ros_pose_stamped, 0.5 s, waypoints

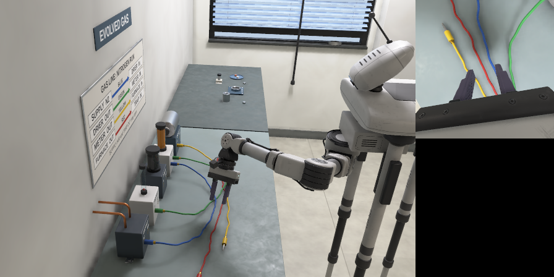R 713 158 932, 18 44 -88, 92 -39 0, 41. Base. Camera 688 1364 1812, 5 -89 -46, -100 -7 2
pose: {position: {x: 0.7127, y: 0.1584, z: 0.9324}, orientation: {x: -0.809, y: -0.536, z: -0.201, w: 0.136}}
gripper: {position: 0.0405}
base: {forward: 0.0000, left: 0.0000, turn_left: 0.000}

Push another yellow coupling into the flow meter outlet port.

pose: {position: {x: 0.6758, y: 0.2703, z: 0.9220}, orientation: {x: -0.718, y: -0.650, z: -0.185, w: 0.165}}
base: {forward: 0.0001, left: 0.0000, turn_left: 0.000}
